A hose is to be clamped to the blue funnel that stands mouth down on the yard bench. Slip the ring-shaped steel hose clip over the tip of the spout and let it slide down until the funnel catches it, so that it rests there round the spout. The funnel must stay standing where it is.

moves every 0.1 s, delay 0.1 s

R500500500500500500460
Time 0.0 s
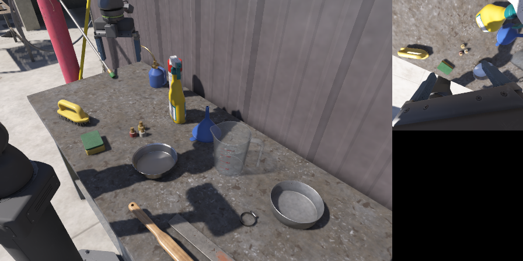C538 R436591459500600500600500492110

R503502497500500500460
R507504492500500500460
R514508485500501500500
R522512477500503500475
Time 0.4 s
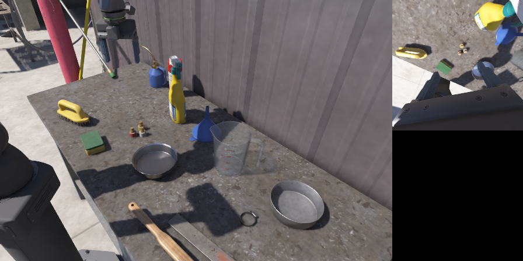C538 R438593457500600500600500492080

R528516470500505500500
R532518466500507500500
R533519464500509500500
R534520463500511500500
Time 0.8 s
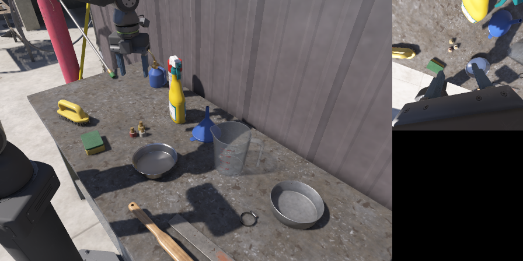C538 R450600444500600500599501483066

R534520464499511499500
R535520464499511499500
R534519464500511499500
R534519464500511500500
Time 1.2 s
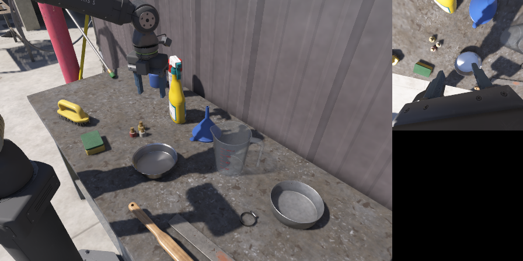C538 R465609428500600500594500467066

R534519463499512500500
R534519464499511500500
R535519464500511499500
R534520464500511499500
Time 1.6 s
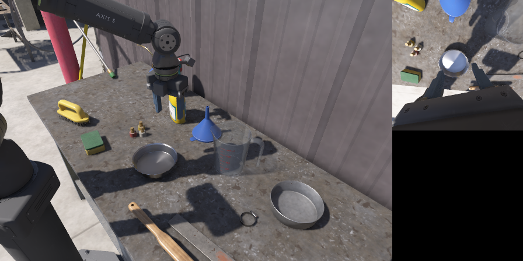C538 R480617412499600500587501451066

R533519464500511499500
R535520464499511500500
R534519464499511500500
R533519464500511500500
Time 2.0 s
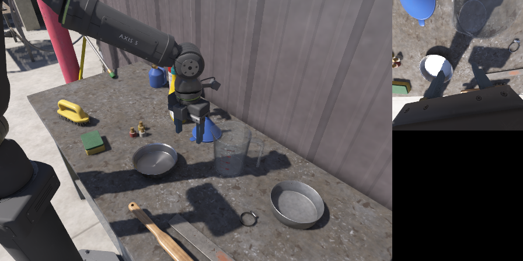C538 R495626396499600500578501437066

R533519464500511499500
R535520464500511499500
R535520464500511500500
R534520463499510500500
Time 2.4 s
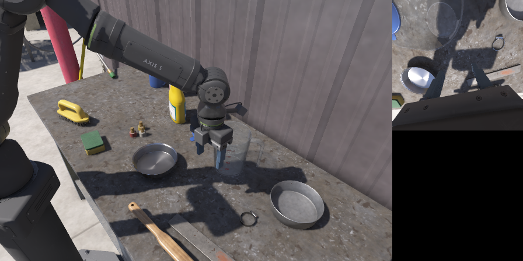C538 R510634380500600501566501425066

R534520463499508499500
R533520465500506499500
R531523467
R530526468
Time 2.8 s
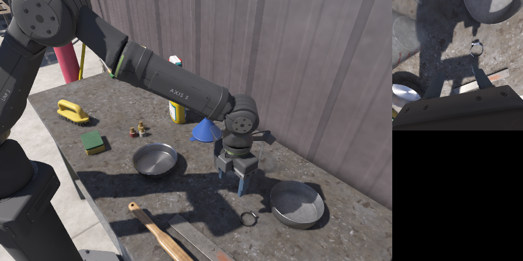C538 R524643365500600501558501418066

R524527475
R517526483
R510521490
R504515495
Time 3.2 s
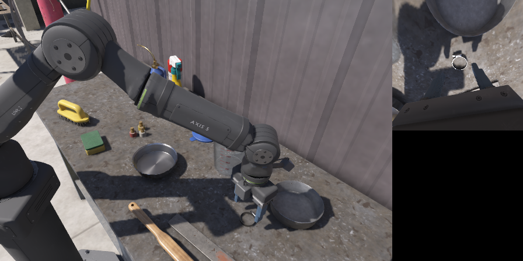C538 R534654355500600501558501418066

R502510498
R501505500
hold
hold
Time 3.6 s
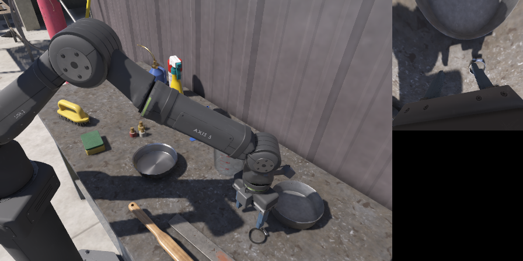C538 R535658354500600500558500418066

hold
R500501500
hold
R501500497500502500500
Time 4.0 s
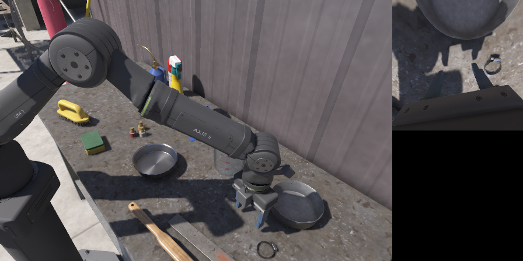C538 R535658354500600500558500418066

R503499491500504500500
R505500482500508500500
R508501473500514500500
R510500469500516500500
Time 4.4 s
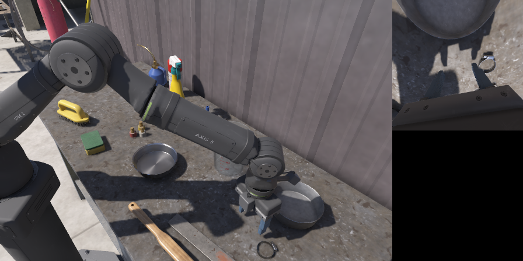C538 R536658348500600500550500413066

R509500471500515500500
R507500477500510500500
R505500485
R503500491500501500500
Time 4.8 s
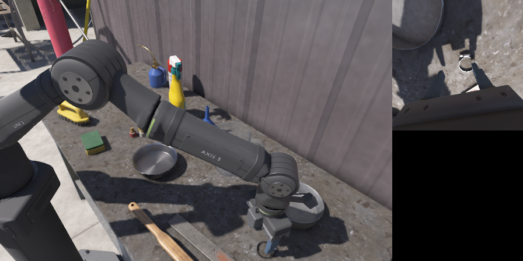C538 R540658337500600501533501406066

R502500495
hold
hold
hold
R502501496
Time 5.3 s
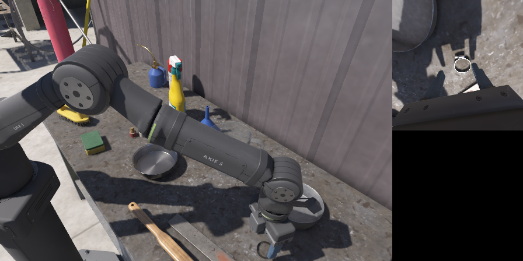C538 R540658335500600501533501406066

R503503492
R503507491
R503510493
R502511495
